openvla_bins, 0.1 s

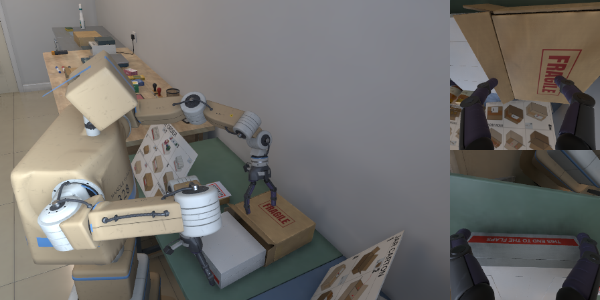R -91 358 1058, 9 81 58, -56 -44 70, 126, tips 0 -96 132, 0 94 133. L 125 196 1162, 4 99 16, 81 -12 57, 100, tips 0 60 146, 0 -57 147. Base. Camera 1684, 5 -87 -50

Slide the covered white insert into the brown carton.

128 128 128 128 128 128 255 128 128 128 128 128 128 128 128 128 128 128 128 213 128 128 128 128 128 128 128 128 128
